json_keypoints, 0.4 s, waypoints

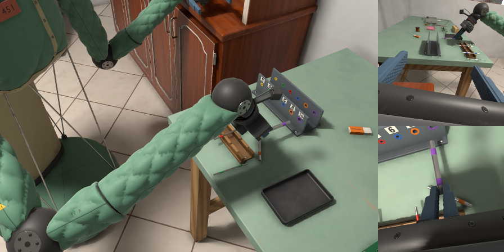R 844 24 857, 37 43 -82, 76 -65 0, 9. L 553 456 951, 72 -69 -7, -69 -71 -12, 110. Camera 877 -601 1526, -25 63 -74, 93 37 0
{"right": {"points": [799.6, -27.4, 955.8, 832.7, 33.8, 857.0, 854.4, 15.0, 856.8]}, "left": {"points": [466.0, 538.3, 960.0, 507.7, 409.4, 943.6, 597.5, 502.0, 959.2]}}

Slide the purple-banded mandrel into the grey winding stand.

{"right": {"points": [819.1, -21.3, 948.1, 858.1, 41.9, 853.3, 873.5, 29.3, 853.3]}, "left": {"points": [465.6, 538.5, 960.1, 507.3, 409.7, 943.4, 597.2, 502.2, 959.3]}}
